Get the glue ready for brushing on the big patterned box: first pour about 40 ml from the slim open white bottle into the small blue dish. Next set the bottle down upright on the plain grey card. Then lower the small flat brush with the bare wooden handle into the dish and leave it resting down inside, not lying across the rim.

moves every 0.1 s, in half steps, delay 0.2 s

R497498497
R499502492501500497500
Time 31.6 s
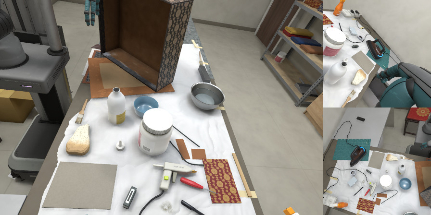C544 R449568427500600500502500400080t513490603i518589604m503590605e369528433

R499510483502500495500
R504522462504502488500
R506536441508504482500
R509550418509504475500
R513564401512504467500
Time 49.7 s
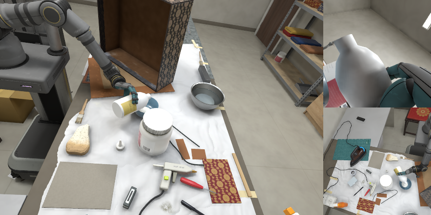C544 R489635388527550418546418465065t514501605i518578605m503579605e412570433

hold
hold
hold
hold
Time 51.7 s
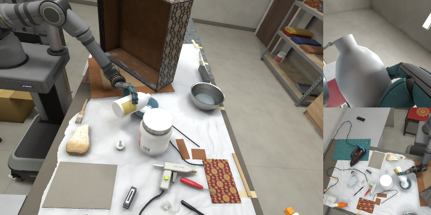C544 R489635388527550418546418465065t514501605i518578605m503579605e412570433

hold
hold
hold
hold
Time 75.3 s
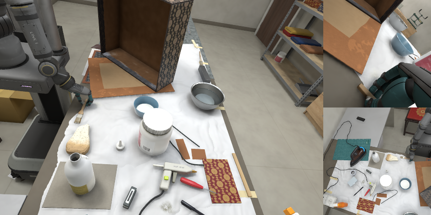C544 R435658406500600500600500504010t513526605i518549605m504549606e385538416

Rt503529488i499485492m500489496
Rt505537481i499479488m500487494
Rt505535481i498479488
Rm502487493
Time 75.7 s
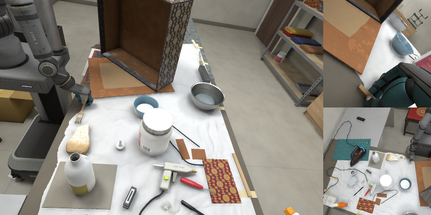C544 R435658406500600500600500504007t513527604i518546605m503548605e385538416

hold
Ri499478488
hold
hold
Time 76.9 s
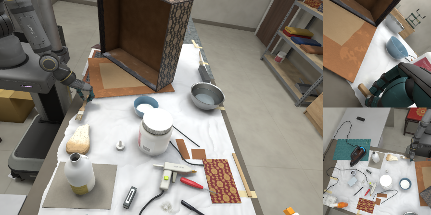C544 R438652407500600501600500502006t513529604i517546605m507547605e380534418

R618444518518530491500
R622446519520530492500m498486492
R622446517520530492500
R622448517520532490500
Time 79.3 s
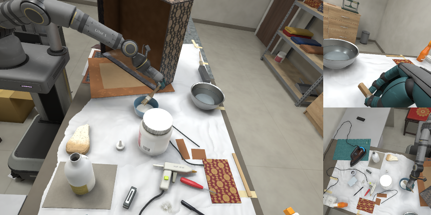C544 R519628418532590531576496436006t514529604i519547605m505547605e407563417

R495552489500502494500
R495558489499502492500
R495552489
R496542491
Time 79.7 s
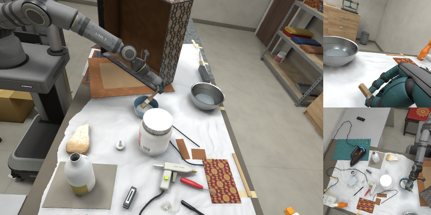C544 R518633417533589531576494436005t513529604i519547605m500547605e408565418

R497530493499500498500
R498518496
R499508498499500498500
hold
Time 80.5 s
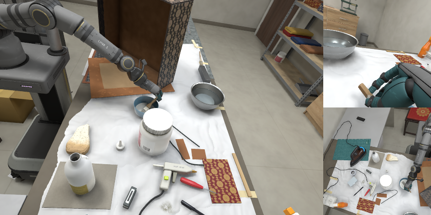C544 R518643416537588530576491435005t513529604i519547605m501547605e410568421

hold
R497498497
hold
hold
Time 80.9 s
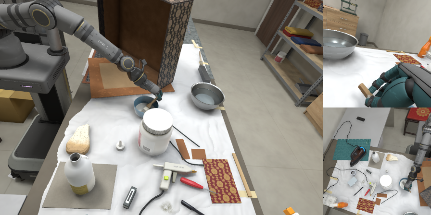C544 R518643416537588530576491435005t513529604i519547605m501547605e410568421

hold
Rt500518493i498488495m502493496
Rt501500500i500499500m500499500
Rt500499500i500501500m500501500
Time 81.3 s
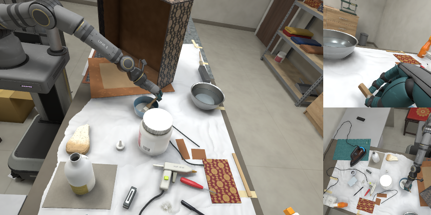C544 R518643415537588530575491435005t513529604i519547605m501547605e410568421

Rt500499500i501502500m499502500
Rt500499500i500502500m500502500
Ri500503500m500503500
Rt500493500i500508500m500509500
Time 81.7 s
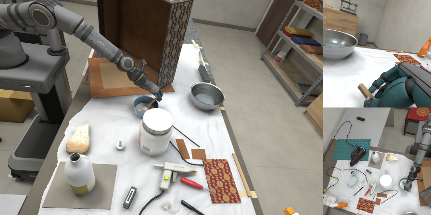C544 R518643415537588530576491435010t513526604i519549605m501548605e410568421

Rt499494500m501508500
Rt499497500i499506500
Rm502502500
hold
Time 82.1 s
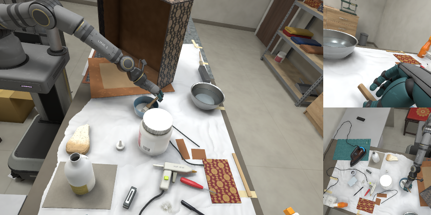C544 R518643415537588530576491435022t513521605i519555605m502556605e410568421

hold
R497494497t500498500i500502500m500502500
R494488496
R486472493t500496500i500504500m500504500
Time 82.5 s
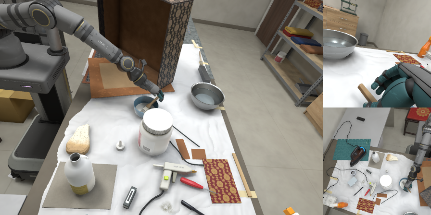C544 R518643415537588530576491435024t513521605i518558605m503558605e410568421

R478454489
R462438487t500496500i500504500m500504500
R444426491t500495500i500504500m500505500
R422420494i500504500
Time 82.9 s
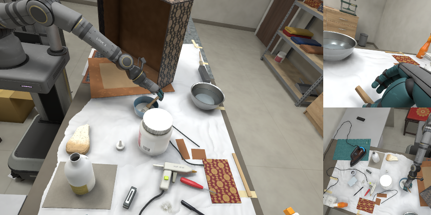C544 R516640415537588530575491435031t512517605i518562605m503561605e409565421

R404418499t500494500i500505500m500506500
R399424501t500496500m500503500
R401432502t500494500i500505500m500505500
R417446504t500496500m500503500
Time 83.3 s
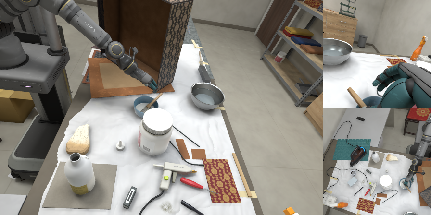C544 R506627414537588530575490435042t512512605i518567605m503567605e400549423

R438462502t500496500i500504500m500504500
R460478502
R478490500
hold
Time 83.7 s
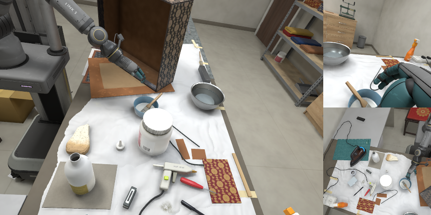C544 R492617414537588530575490435052t512507605i518572606m503571605e387538426

hold
R497498499
hold
hold
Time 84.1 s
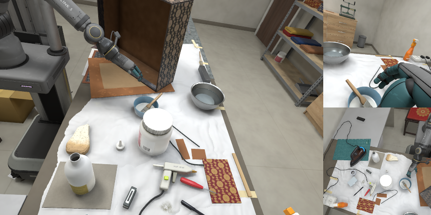C544 R489616415537588530576491435054t512506605i518573606m503573605e385536426

hold
R500498500
hold
hold
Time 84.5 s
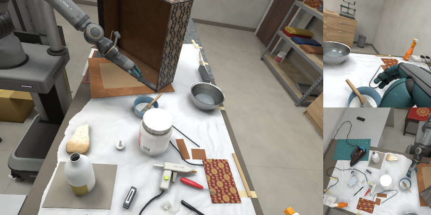C544 R489616415537588530576491435054t512506605i518573606m503573605e385536426

hold
hold
hold
hold
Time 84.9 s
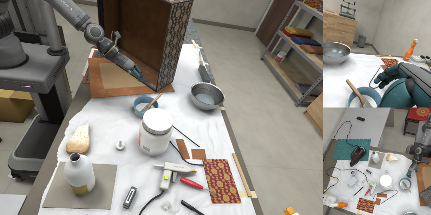C544 R489616415537588530576491435054t512506605i518573606m503573605e385536426

hold
hold
hold
hold
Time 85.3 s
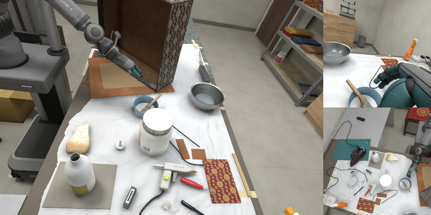C544 R489616415537588530576491435054t512506605i518573606m503573605e385536426

hold
hold
hold
hold
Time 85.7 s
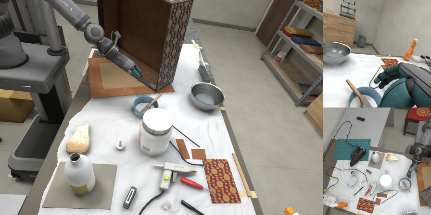C544 R489616415537588530576491435054t512506605i518573606m503573605e385536426

hold
hold
hold
hold
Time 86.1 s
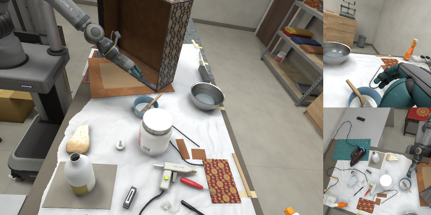C544 R489616415537588530576491435054t512506605i518573606m503573605e385536426

done
